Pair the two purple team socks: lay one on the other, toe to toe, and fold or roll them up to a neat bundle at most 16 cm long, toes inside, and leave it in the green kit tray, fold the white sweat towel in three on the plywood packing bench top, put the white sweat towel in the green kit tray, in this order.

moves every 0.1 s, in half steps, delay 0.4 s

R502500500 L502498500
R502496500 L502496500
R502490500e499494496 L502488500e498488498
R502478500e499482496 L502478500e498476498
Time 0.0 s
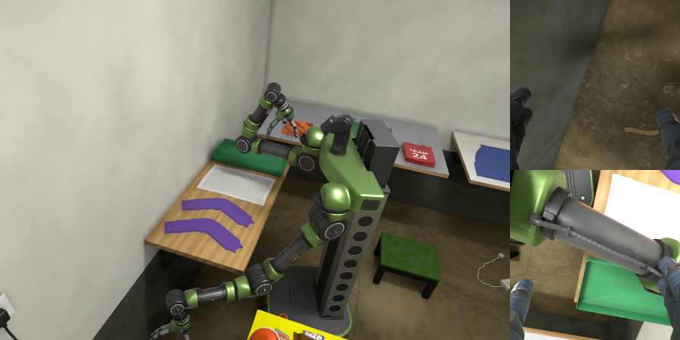C535 R549708627500600500400500500126t500425646i512574647m488574647e505732644 L433853430455588484589545496126t500575645i512426647m488426647e525791466

R504466499e499470496 L502466500e498462498
R504454499e499458496 L502454500e498452498
R504444499e497448497 L502444500e498446500
R502434500e497438497 L502434500e498444500
R502434500e497438497 L502434500e498444500
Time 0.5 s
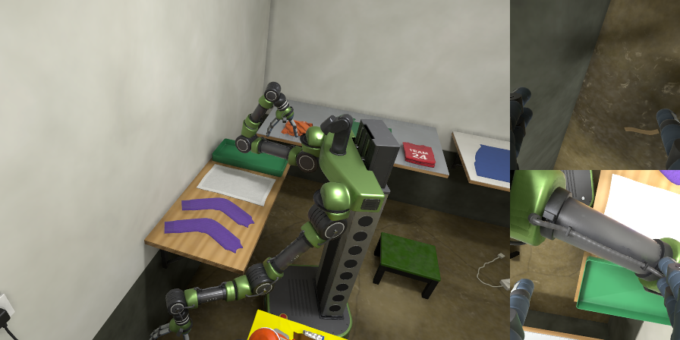C535 R549706627500600500400500500126t500425646i512574647m488574647e505730644 L433851430455588484589545496126t500575645i512426647m488426647e525789466

R502440500e497444497 L502438500e498444500
R502446500e499450496 L500444500e496444501
R502450500e499454496 L500448500e496446501
R502452500e499456496 L500452500e498448500
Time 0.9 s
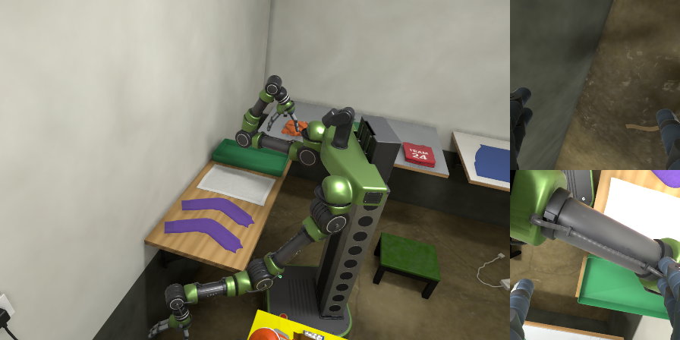C535 R549697627500600500400500500126t500425646i512574647m488574647e505721644 L433843429455588484589545496126t500575645i512426647m488426647e525781465

R502452500e499456496 L502452502e498448500
R504448499e499452496 L502448500e498446500
R504446499e499448496 L502444500e498446500
R504446499e499450496 L502444500e498446498
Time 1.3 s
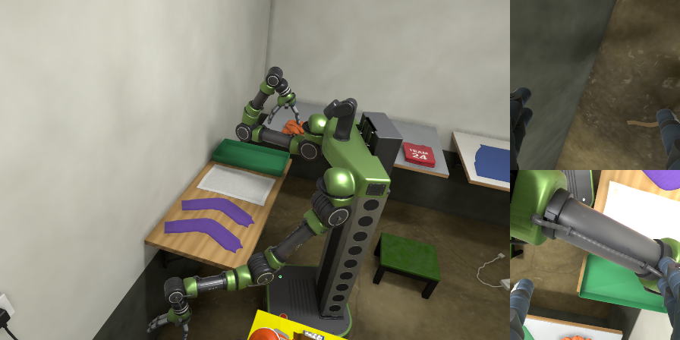C535 R549687627500600500400500500126t500425646i512574647m488574647e505711644 L433833429455588484589545496126t500575645i512426647m488426647e525772465

R502450500e499454496 L502448500e498446498
R502448500e499452496 L502448500e498446500
R502450500e499454496 L502450500e498446498
R502448500e499452496 L502448500e498446500
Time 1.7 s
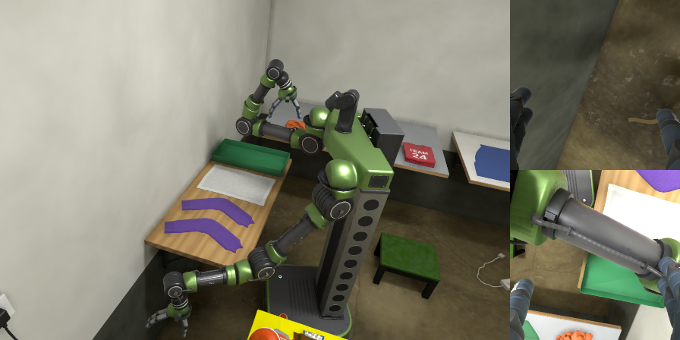C535 R549679627500600500400500500126t500425646i512574647m488574647e505703644 L433824430455588484589545496126t500575645i512426647m488426647e525764466

R504448499e499452496 L502448500e498446500
R504448499e499452496 L502448500e498446500
R504450499e499454496 L502448500e496446499
R502450500e499454496 L502448500e496446499
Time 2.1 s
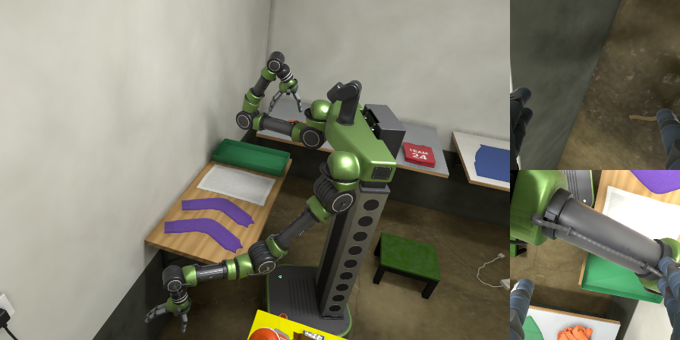C535 R549670627500600500400500500126t500425646i512574647m488574647e505694644 L433816429455588484589545496126t500575645i512426647m488426647e525755466

R502450500e499456496 L502450500e496446499
R502448500e499454496 L502448500e498446500
R502450500e499454496 L502448502e498446500
R504454499e499458496 L502452502e496444501
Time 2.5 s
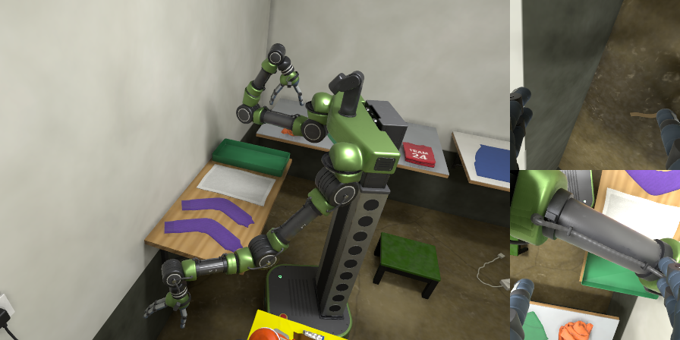C535 R549661627500600500400500500126t500425646i512574647m488574647e505685644 L433807429455588484589545496126t500575645i512426647m488426647e525747466

R504464499e499468496 L502462502e496446499
R504474501 L502474500e496460499
hold
R502494500
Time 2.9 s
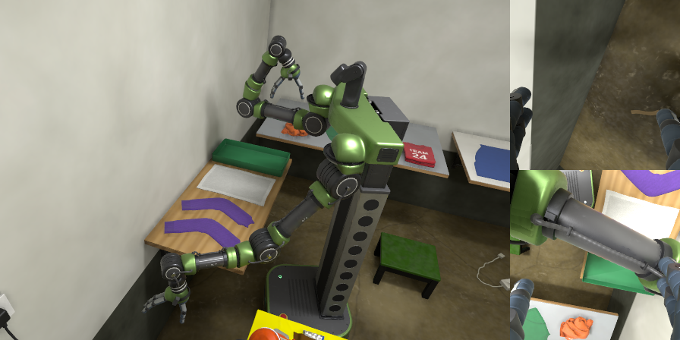C535 R549653627500600500400500500126t500425646i512574647m488574647e505677644 L433798429455588484589545496126t500575645i512426647m488426647e525738466

hold
hold
hold
hold
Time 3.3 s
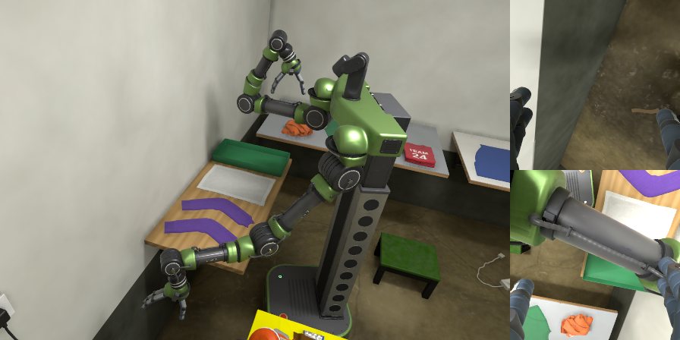C535 R549648627500600500400500500126t500425646i512574647m488574647e505672644 L434794430455588484589545496126t500575645i512426647m488426647e525731466

R504496501 L502494500
R502488500e499492496 L502488500e496486499
R502478500e499482496 L502478500e496474499
R502466500e497470495 L502464500e496462499
R504454499e497458497 L502454500e498454498
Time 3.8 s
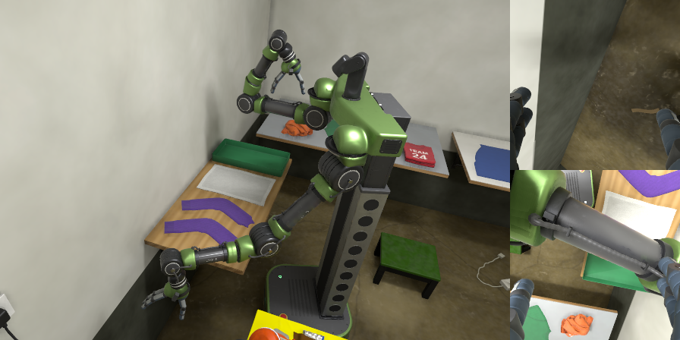C535 R549648627500600500400500500126t500425646i512574647m488574647e505672644 L433793430455588484589545496126t500575645i512426647m488426647e525731466

R504444499e497448497 L502442500e498450500
R504438499e497442497 L502438500e498448500
R504442499e497446497 L502442502e498448500
R502446500e497450497 L502446502e498448500
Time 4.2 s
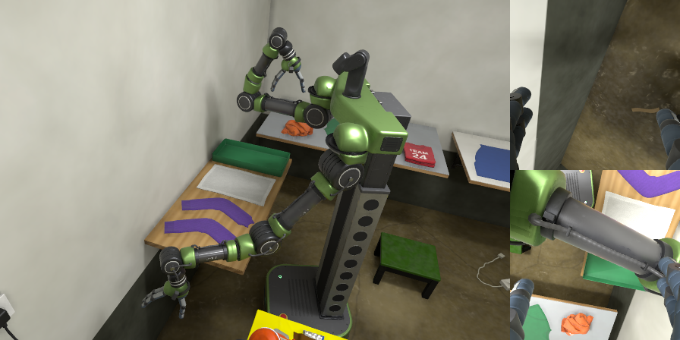C535 R549645627500600500400500500126t500425646i512574647m488574647e505669644 L433790429455588484589545496126t500575645i512426647m488426647e525728465

R502448500e497454497 L502448500e498446498
R502448500e497452497 L502446500e498446498
R504450499e499454496 L502448500e496446499
R504450499e499456496 L502450500e496446499
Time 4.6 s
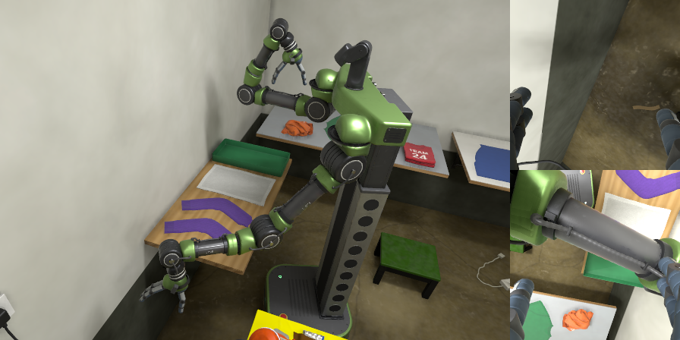C535 R549635627500600500400500500126t500425646i512574647m488574647e505659644 L433781429455588484589545496126t500575645i512426647m488426647e525720466

R504452499e499456496 L504452499e496446499
R502448500e497452497 L502448500e496444499
R502448500e497454497 L502448500e498444498
R504446499e497450497 L502444500e496444499
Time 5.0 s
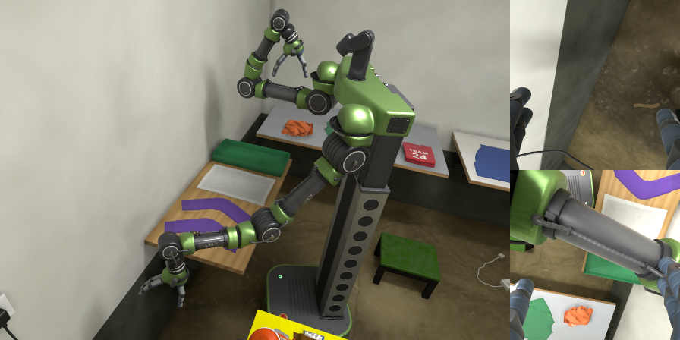C535 R549627627500600500400500500126t500425646i512574647m488574647e505650644 L433772430455588484589545496126t500575645i512426647m488426647e525712466

R504448499e497452497 L502446500e496444499
R504448499e497452497 L504444499e496444499
R504446499e497450497 L504446499e496444499
R504446499e497450497 L502446500e496444499
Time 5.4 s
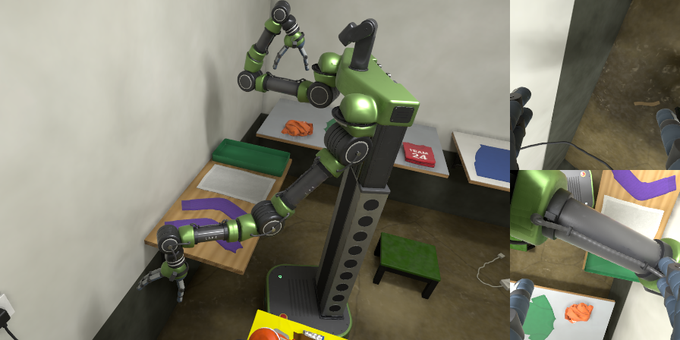C535 R549618627500600500400500500126t500425646i512574647m488574647e505642644 L433764430455588484589545496126t500575645i512426647m488426647e525703466

R504450499e497454497 L502450500e496446499
R502452500e499456496 L502450500e496446499
R502450500e499456496 L502450500e496446499
R502448500e497454497 L502448500e496446499
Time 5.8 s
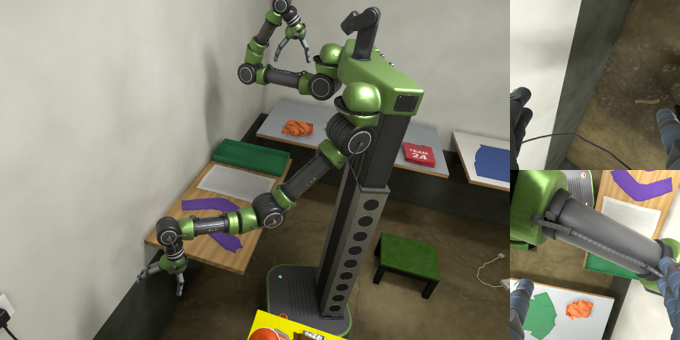C535 R549609627500600500400500500126t500425646i512574647m488574647e505633644 L433754430455588484589545496126t500575645i512426647m488426647e525694466

R504448499e497452497 L502448500e496446499
R504450499e497454497 L504448501e496446501
R504452499e499456496 L504450501e496444499
R504458499e499464494 L504458501e496442499
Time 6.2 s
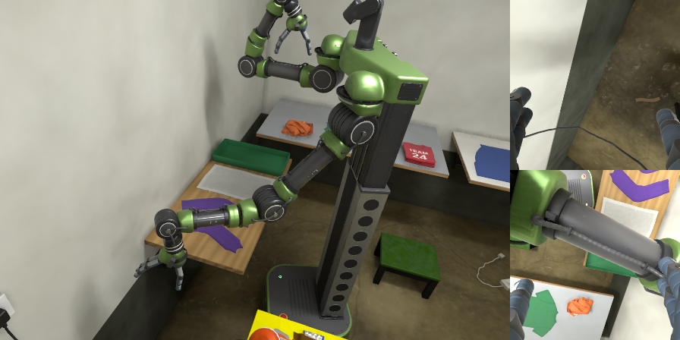C535 R549601627500600500400500500126t500425646i512574647m488574647e505624644 L433746429455588484589545496126t500575645i512426647m488426647e525686466

R504468499e499474494 L502468500e496452499
L502480500e494470499
R502492500
L502496500
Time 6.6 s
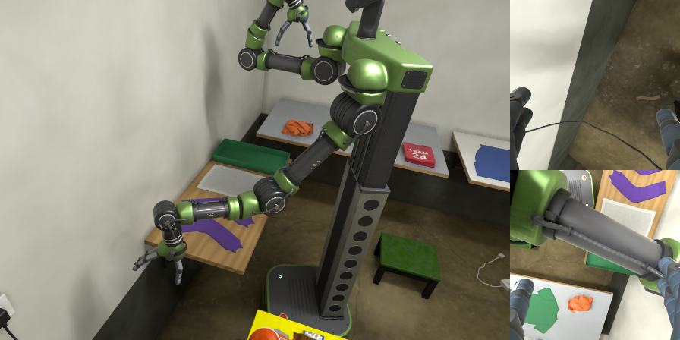C535 R549592627500600500400500500126t500425646i512574647m488574647e505616644 L433738430455588484589545496126t500575645i512426647m488426647e525677466

hold
hold
hold
R504492501497504497500t500505500i500495500m500495500 L510500506500504498500t500495500i500505500m500505500
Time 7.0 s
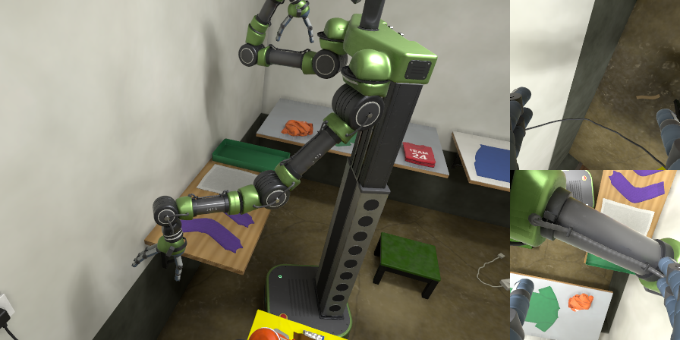C535 R549588627500600500400500500126t500425646i512574647m488574647e505612644 L433734430455588484589545496126t500575645i512426647m488426647e525671466

R505484503492510492500t500512500i500488500m500488500 L516502515497508497500t500488500i500512500m500512500
R503474503484518483500t500511500i500489500m500489500 L524508525497514495500t500488500i500512500m500512500
R498470502476526475500t500511499i500490499m500490499 L530510534494518493500t500489500i500511500m500511500
R487476497469538470500t500511499i500490499m500490499 L539514545493524489500t500489500i500511500m500511500
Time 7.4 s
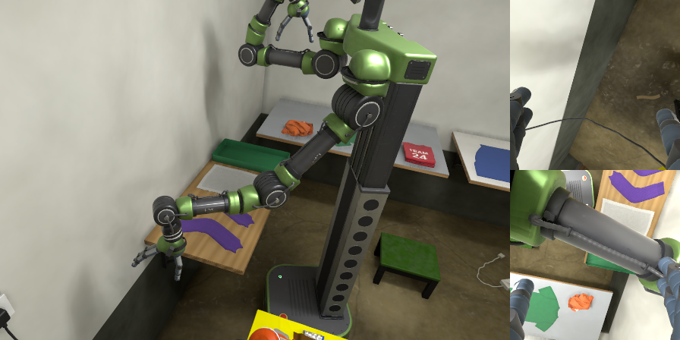C535 R549588627500600500400500500126t500425646i512573647m488573647e505612644 L433734430455588484589545496126t500575645i512426647m488426647e525671466

R475492489464546467500t500511500i500489500m500489500 L542516552493528487500t500489500i500511500m500511500
R460520476461554472500t500512500i500488500m500488500 L548518557493532487500t500489500i500511500m500511500
R447548463459556474500t500513500i500487500m500487500 L550520558493532487500t500489500i500511500m500511500
R435574449459560481500t500512500i500488500m500488500 L554522560493534487500t500489500i500511500m500511500
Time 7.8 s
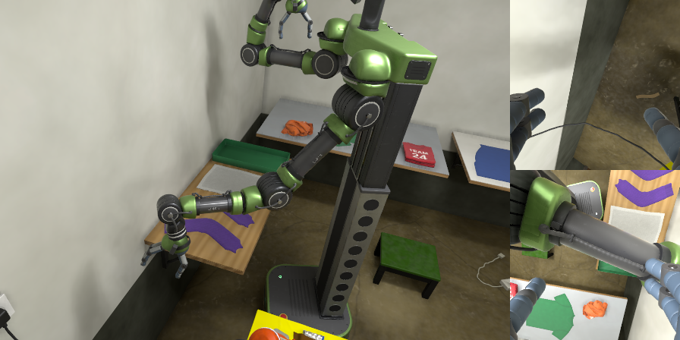C535 R549584627510599490401511510102t500440646i512559647m488559647e508613647 L437735434457589486590542488102t500560646i512441647m488441647e528674468

R427594440459560483500t500512500i500488500m500488500 L554520560493534487500t500489500i500511500m500511500
R420606434460562486500t500512500i500488500m500488500 L554520560491536488500t500489500i500512500m500512500
R415614433462562486500t500512500i500488500m500488500 L555518562491536488500t500488500i500512500m500512500
R410616436462564488500t500508500i500492500m500492500 L555518563491536488500t500488500i500512500m500512500
